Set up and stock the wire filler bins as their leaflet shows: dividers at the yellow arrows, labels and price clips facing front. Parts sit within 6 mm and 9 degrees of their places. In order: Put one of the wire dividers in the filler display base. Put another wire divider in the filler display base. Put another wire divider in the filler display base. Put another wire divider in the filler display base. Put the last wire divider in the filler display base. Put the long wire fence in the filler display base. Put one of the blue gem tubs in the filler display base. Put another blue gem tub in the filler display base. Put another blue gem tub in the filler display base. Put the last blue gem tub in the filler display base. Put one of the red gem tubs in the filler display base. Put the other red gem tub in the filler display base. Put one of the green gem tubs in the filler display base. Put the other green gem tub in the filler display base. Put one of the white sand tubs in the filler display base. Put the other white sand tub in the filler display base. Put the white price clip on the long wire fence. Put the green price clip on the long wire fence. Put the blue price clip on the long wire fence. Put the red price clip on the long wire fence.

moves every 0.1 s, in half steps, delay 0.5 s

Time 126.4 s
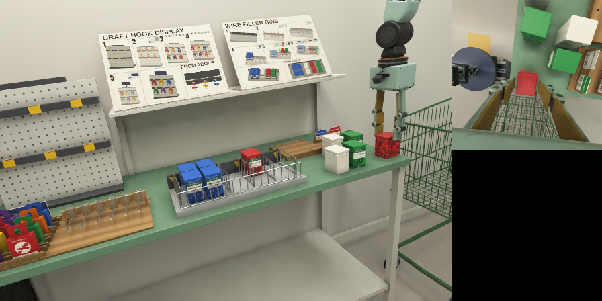C518 R640582496500600500468500595067e660386464

hold
R500488500
R500476500
R500460500
R500448500
R500422500
R493400498500502500500
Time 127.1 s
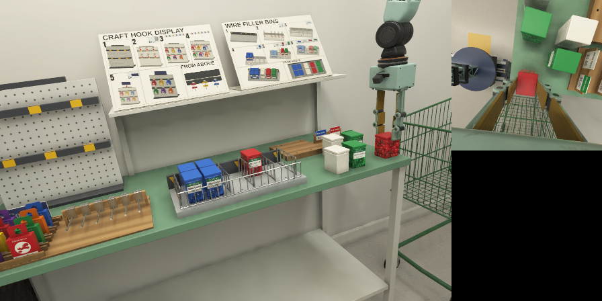C518 R641582496500600500468500595055e660386465

R467402490500512500500
R437422481500524500500
R404456472499534498500
R383478468498540501500
R373494465500544503500
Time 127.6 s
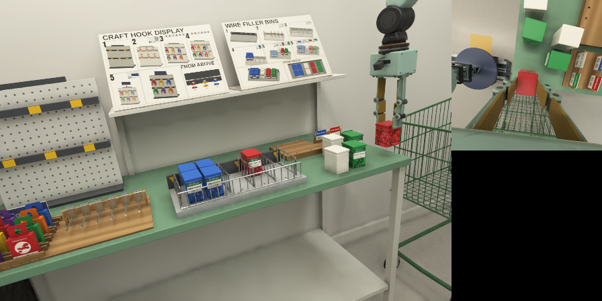C518 R640568496500600500468500595055e665378456

R375496464498544504500
R375494461499544506500
R373494463499544506500
R373494463499544506500
R375494464499544506500
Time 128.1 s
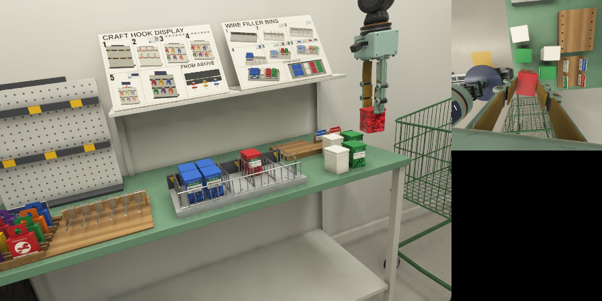C518 R616554489502600501498499600055e658372439

R375496464499546506500
R375494464499546506500
R373494463499544506500
R375494464499544506500
R375496464499544506500
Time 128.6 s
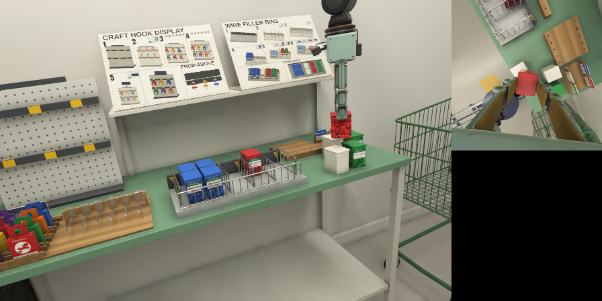C518 R588553481502600501534499594055e645376434

R373496465499544506500
R373496463501544504500
R375496464501544504500
R377502464502544506500
R388518469501540507500
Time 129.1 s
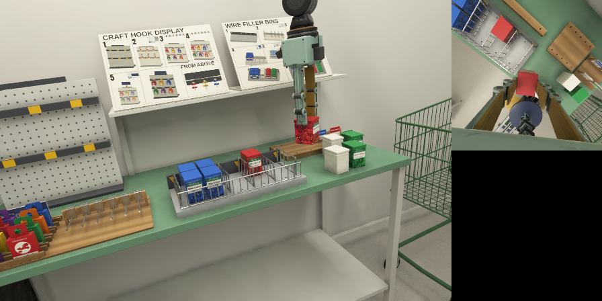C518 R556551471502600500569498573055e628383429

R421552478501528507500
R461586490499512506500
R489586499499504506500
R500564503
R504536502
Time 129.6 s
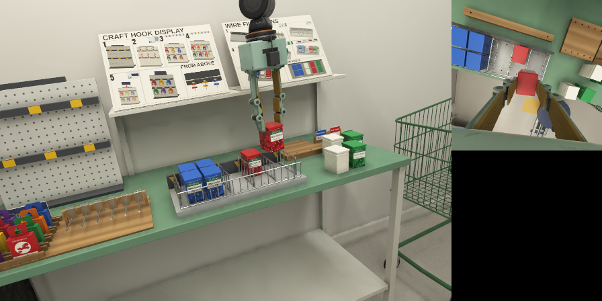C518 R521552461502600500593498537055e607398423

R503522500
R500508500
hold
R500498500
hold
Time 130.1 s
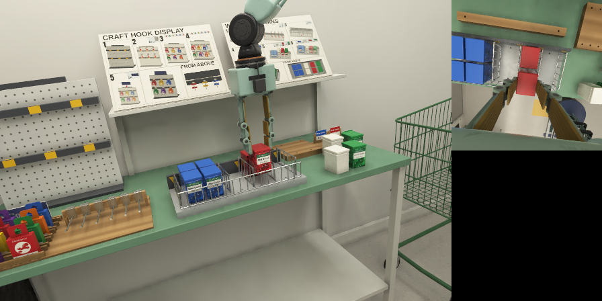C518 R516568460500600500595500531055e599407425

R500498500
R501508502
R500520503
R500526503
R498524501
R500516500
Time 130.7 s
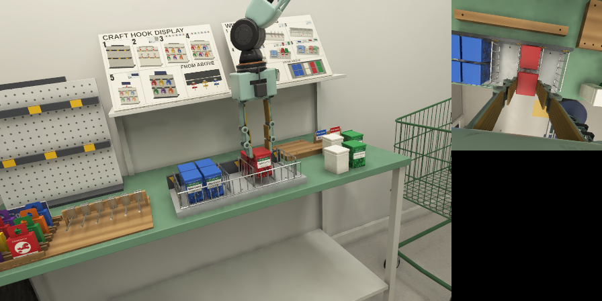C518 R516570460500600500595500531055e598408425

R500510500
R500504500
R500500500
hold
hold
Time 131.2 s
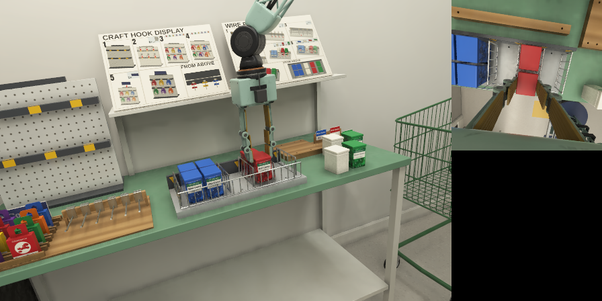C518 R516575460500600500595500531055e596411426

R500502500500500500510
hold
hold
hold
hold
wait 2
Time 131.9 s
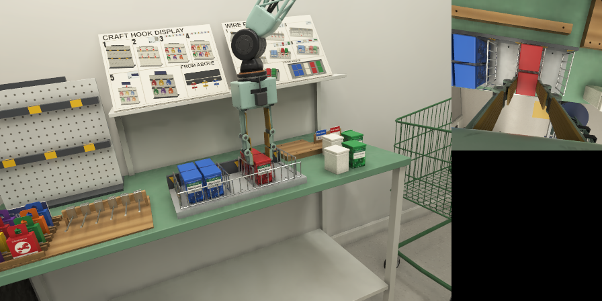C518 R516577460500600500595500531055e596412427

hold
R500486500
R500472500
R501458502
R508458504
R535460518
R566464535
R597478551500502500500
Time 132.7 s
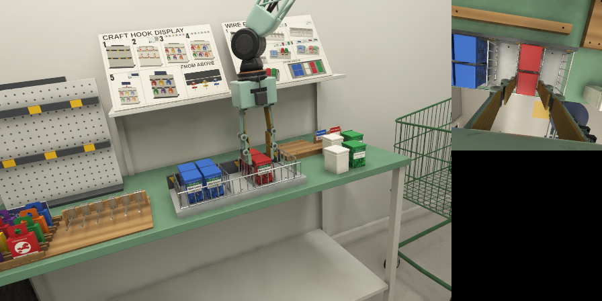C518 R516575460500600500595500531065e596411427

R614490560499504498500
R621498562
R619500564
R619500564500502497500
R621500565500504497500
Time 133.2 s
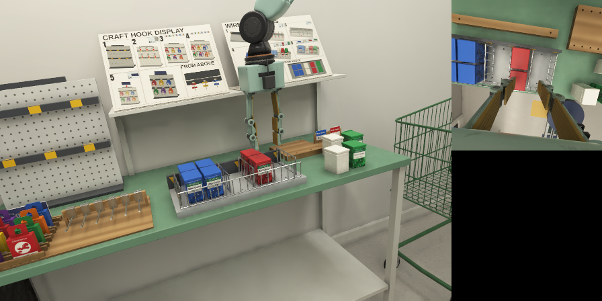C518 R525565465499600500595501531065e603403427

R621500565
R619500564501504494500
R619500564501504494500
R619500564
R622500564502504496500
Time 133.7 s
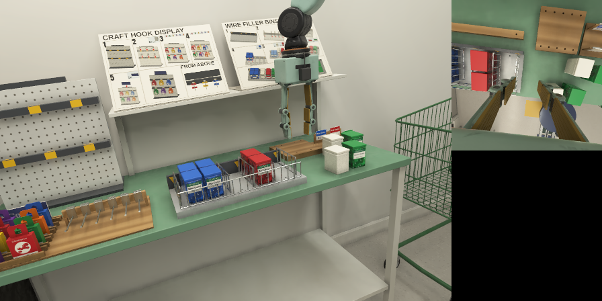C518 R556565481498600500596502529065e621393437

R619500564
R615500562
R607506558501502494500
R579520542
R550534527502502496500
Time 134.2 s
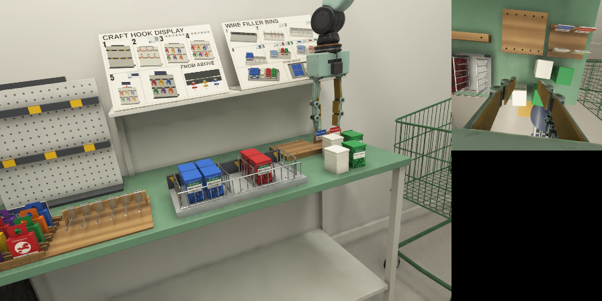C518 R587565498498600499596502527065e638387448

R520534512
R507522505
R500510500502500496500
hold
hold
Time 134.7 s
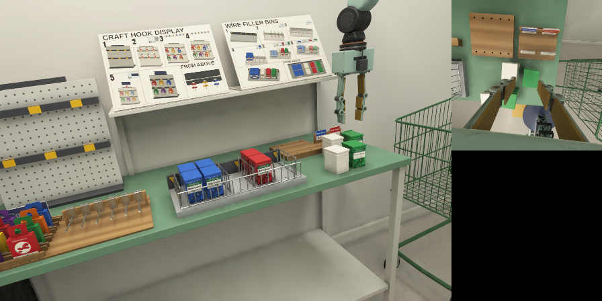C518 R613567511498600499597502524065e653384458

hold
R500514503500498500500
R501530504
R501542504500498500500
R500542503
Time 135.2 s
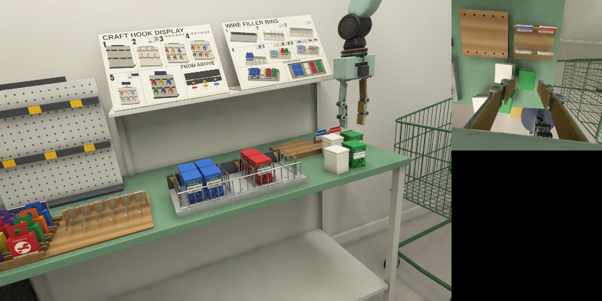C518 R614571512500600500597500524065e652387461

R498530501
R500520500
hold
R500502500
hold
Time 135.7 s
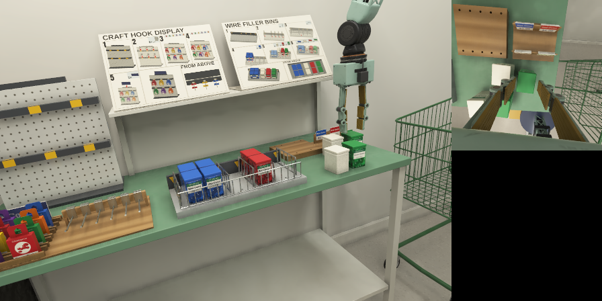C518 R615578513500600500597500525065e650390464

R500500500500500500477
hold
hold
hold
hold
hold
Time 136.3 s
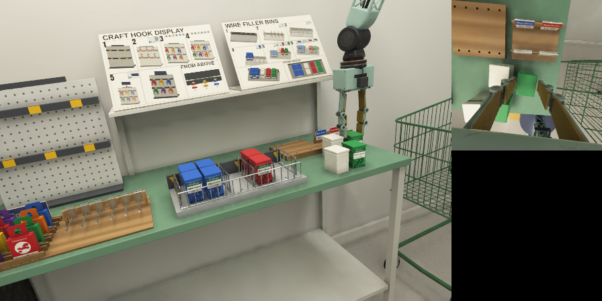C518 R614581513500600500597500525065e648393467

R500490500
R502476499
R502460499
R500446500
R500420500
R494398499
R468400489
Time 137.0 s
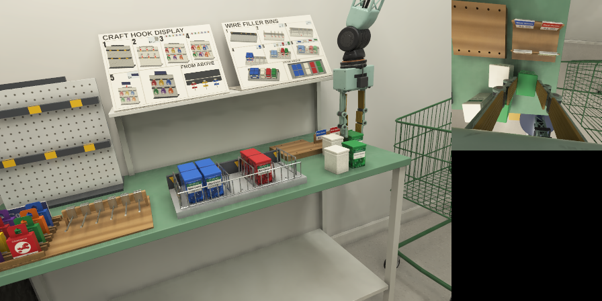C518 R614581513500600500597500525055e648393467

R433422479500498500500
R401454469
R383476462500498500500
R376492460498496501500
R376492460500496503500
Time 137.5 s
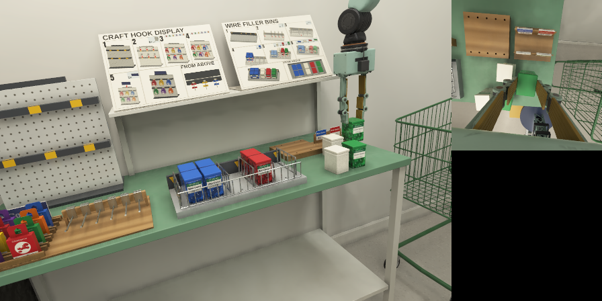C518 R614564513500600500597500525055e655383457

R376492460
R377492457499498506500
R378492459499496506500
R376492460
R376492460
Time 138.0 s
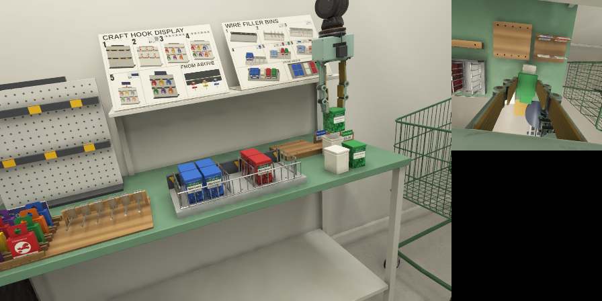C518 R590552505502600500596498527055e645382447

R376494460501496504500
R379500460
R389514463
R422550475499498506500
R461584490
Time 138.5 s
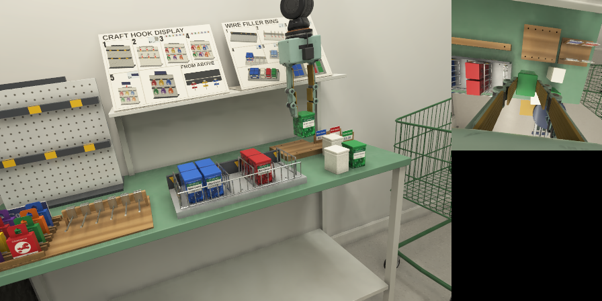C518 R559550494502600500596498529055e629389440

R490586497
R502564499
R503536500
R502522503
R501508502
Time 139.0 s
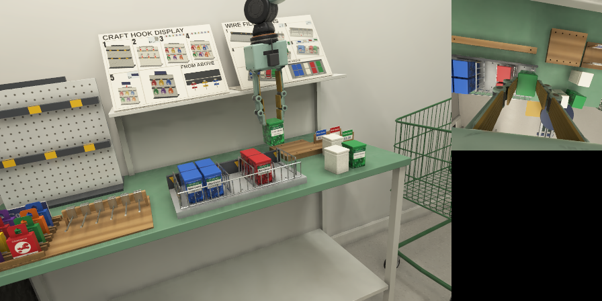C518 R529556484502600500595498532055e609403437

hold
hold
R502508499
R502520499
R502528499
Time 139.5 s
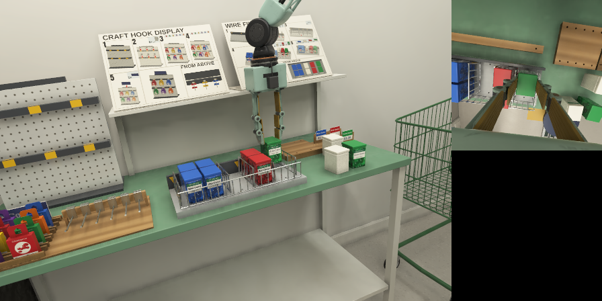C518 R529569485500600500595500532055e606407439

R500524500
R500516500500500500500
R500510500
hold
R500500500
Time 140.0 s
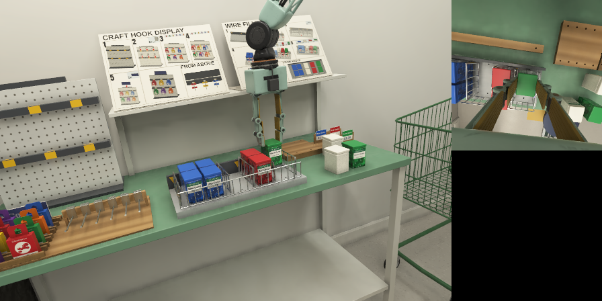C518 R529571484500600500595500532055e605408440

hold
hold
R500502500500500500510
hold
hold
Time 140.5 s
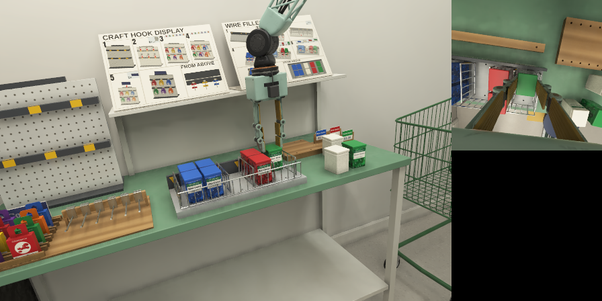C518 R529576484500600500595500532055e604411441

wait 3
R500486500
R500472500
R500462500
R506464501
R530460499
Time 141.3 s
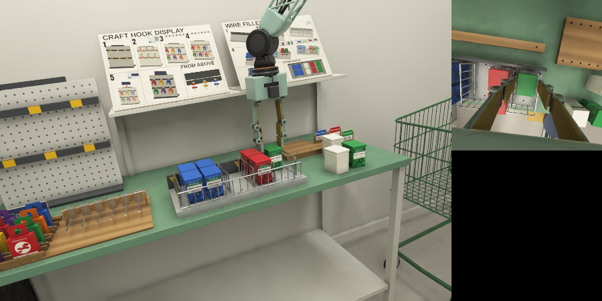C518 R529576484500600500595500532065e603411441

R560460498500502500500
R591472499500504500500
R614490499499506498500
R627500499499506498500
R628502498499506498500
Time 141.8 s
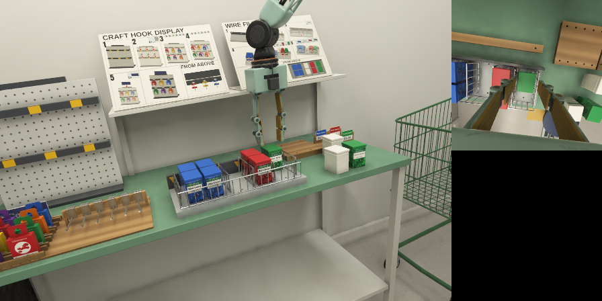C518 R530569484500600500595500532066e606407439

R628502498499506496500
R628502498498506494500
R628500498498506494500
R627502499499506496500
R621504498499504496500
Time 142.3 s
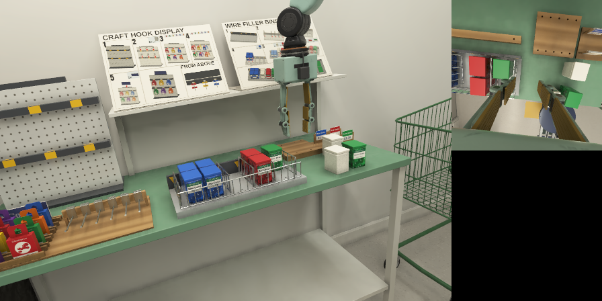C518 R556564484498600501596502528066e621393439

R608510498499504496500
R578522499
R543532499
R516532500
R506522501499502496500
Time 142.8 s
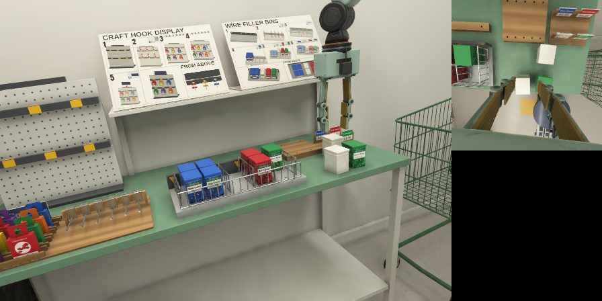C518 R589565483498600501597502523066e638382440

hold
R500504500
hold
hold
hold
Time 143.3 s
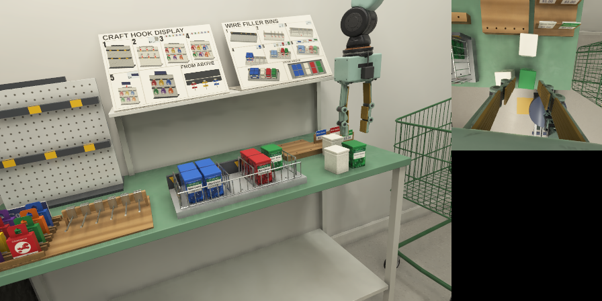C518 R604571483499600500598501521066e644381444

R500514500
R500530503500498500500
R500542503
R500540500
R500532500
R500520500
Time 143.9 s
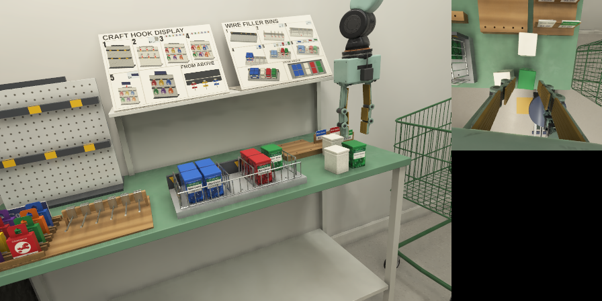C518 R604571483500600500598500520066e643382445

hold
hold
R500500500
R500500500500500500477
hold
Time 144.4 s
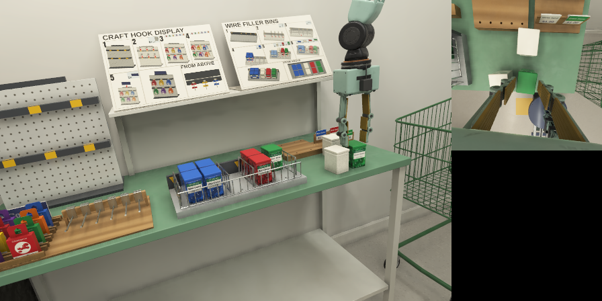C518 R603580483500600500598500521066e638388450

hold
hold
hold
hold
hold
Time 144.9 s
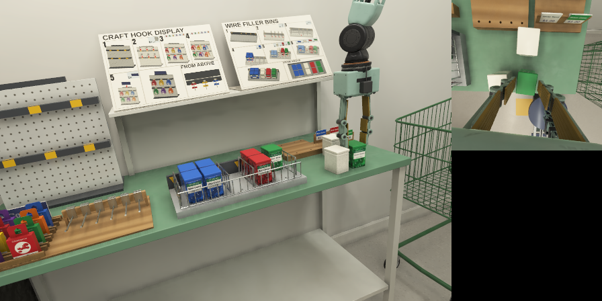C518 R604581483500600500598500521065e637389451

hold
R500490500
R500478500
R500464500
R500452500
R500426500
R496404498
R475398494
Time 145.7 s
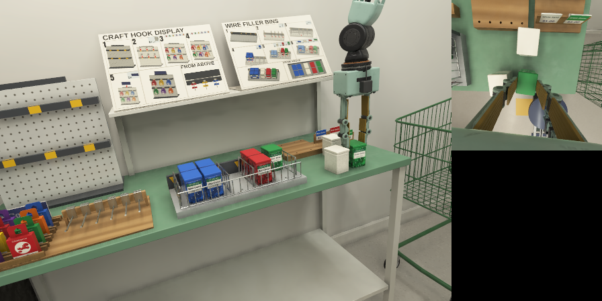C518 R604580483500600500598500521055e638388450

R447412488500498500500
R413444480500496497500
R389472473500494500500
R374490470501494502500
R376492469500494503500
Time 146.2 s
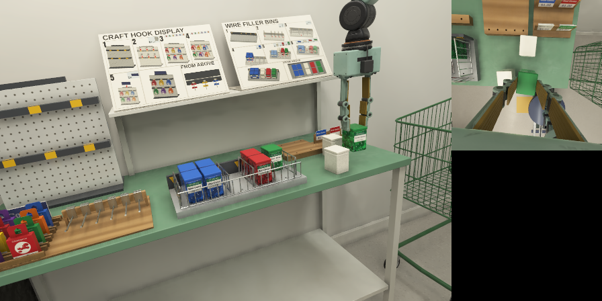C518 R602560483499600500598501521055e648376439

R377490467499494506500
R378490469499494506500
R377490470499494506500
R378494469499494506500
R382504471499494506500
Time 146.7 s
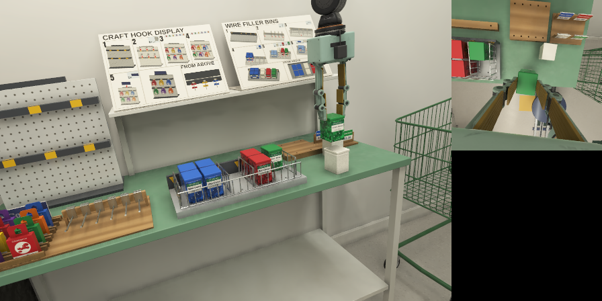C518 R578552477502600500597498525055e640377432

R395520474
R431554483501498504500
R468582492
R493580498
R500558500
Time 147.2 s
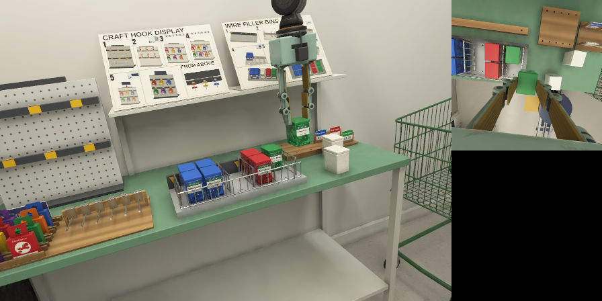C518 R547550469502600500595498530055e624385427

R503534500
R501520502
hold
hold
R500498500
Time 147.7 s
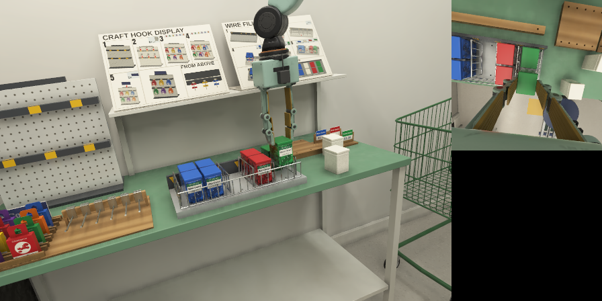C518 R535565466501600500595499531055e610397428

hold
R500500500
R500508500500498500500
R498520501
R498526501
R501524502
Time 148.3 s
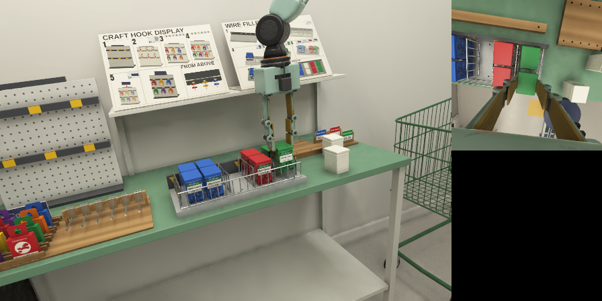C518 R535569466500600500595500531055e608400429

R501516502
R500512500
hold
R500500500
hold
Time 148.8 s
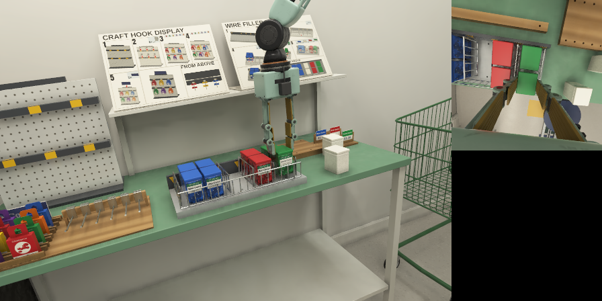C518 R535573466501600500595499532055e606402430

hold
R500502500500500500510
hold
hold
hold
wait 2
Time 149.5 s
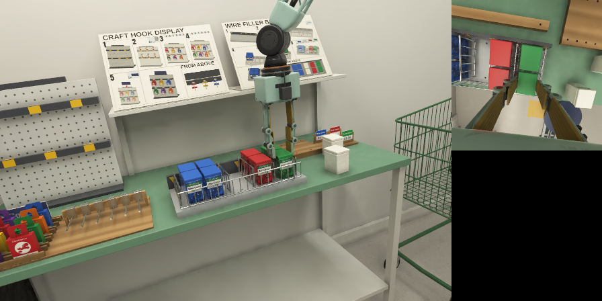C518 R535576467500600500595500532055e605403431

R500486500
R500472500
R500462500
R506462501
R532462505
R566462512500498500500
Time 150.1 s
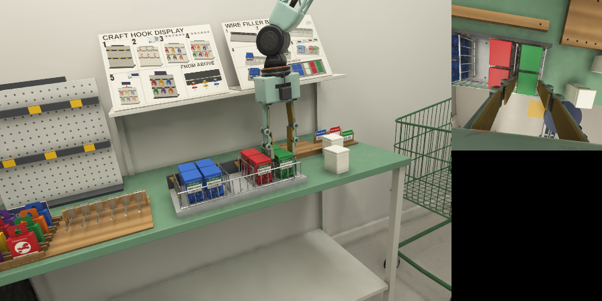C518 R535576467500600500595500532066e605403431

R598480517500496500500
R619494521
R628504523499496498500
R628504523499496498500
R623508523499496496500
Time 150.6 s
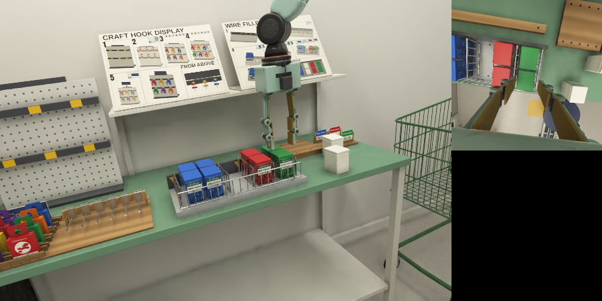C518 R537567467500600500595500532066e610398429

R613512520499496496500
R582524514
R547534508
R518532504
R506522501
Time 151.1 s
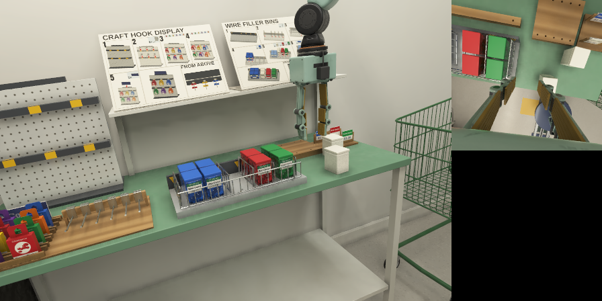C518 R567565472498600500594502535066e627386433

hold
hold
hold
hold
R500502500
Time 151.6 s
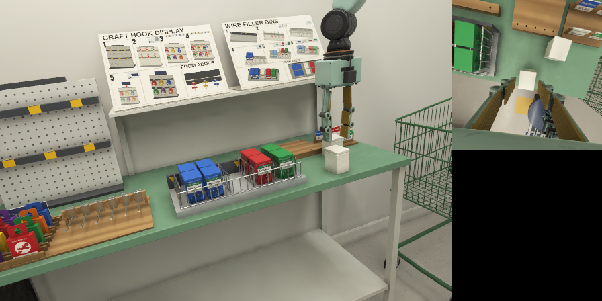C518 R585571475498600500593502537066e633385439

hold
R500504500
R498514501
R497530500
R497540500
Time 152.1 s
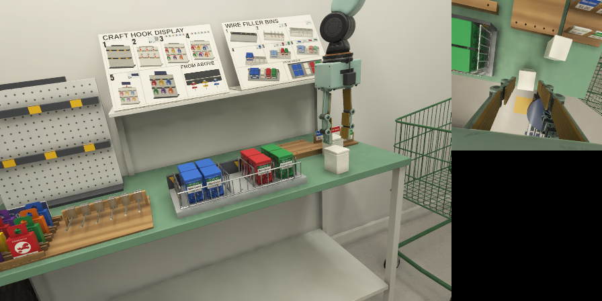C518 R585572475500600500593500537066e632386439

R500540500
R500530500
R500520500
hold
hold
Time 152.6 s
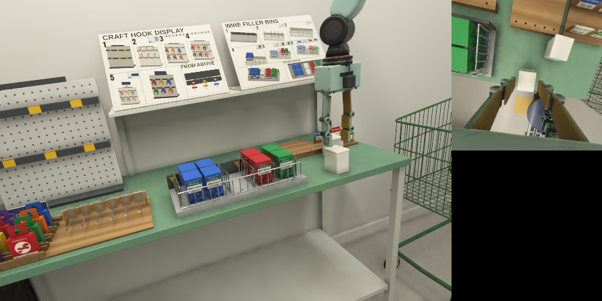C518 R585577475500600500593500537066e629389442

hold
R500500500500498500477
hold
hold
hold
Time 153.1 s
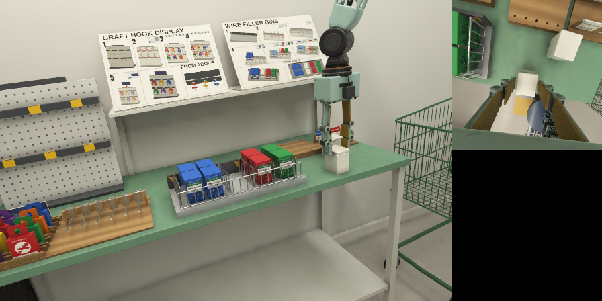C518 R585583475500600500593500537066e626392444

hold
hold
hold
hold
R500488500
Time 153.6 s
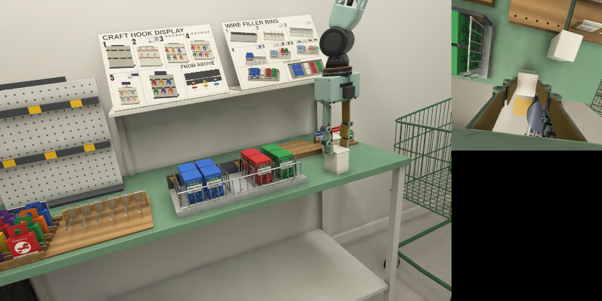C518 R585583475500600500593500538055e626392444

R500476500
R500460500
R500444500
R500416500
R497394500500498500500
R484388500500488500500
R469398499499472498500
R448434498500452497500
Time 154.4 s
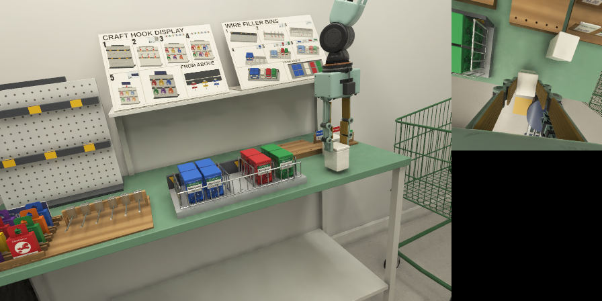C518 R585579475500600500593500538055e628389442

R432472498500436500500
R422498498500428500500
R422500498500428503500
R422498495500428503500
R423500497501428504500
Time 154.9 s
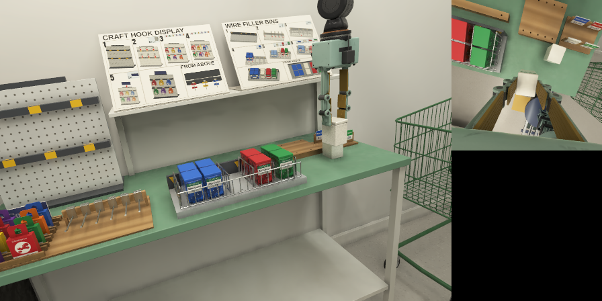C518 R582554475500600500589500546055e641377431

R423500497501428504500
R423500497500428503500
R422498495500428503500
R421498497500428503500
R423498497501428504500
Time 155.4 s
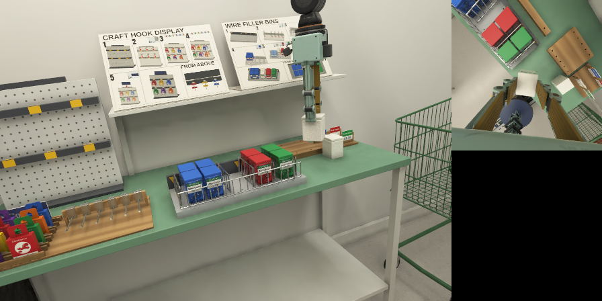C518 R563550474501600499545500589055e631382430

R423498497501428504500
R423498497501428504500
R421498497500428503500
R423498497500428503500
R422500498501428504500
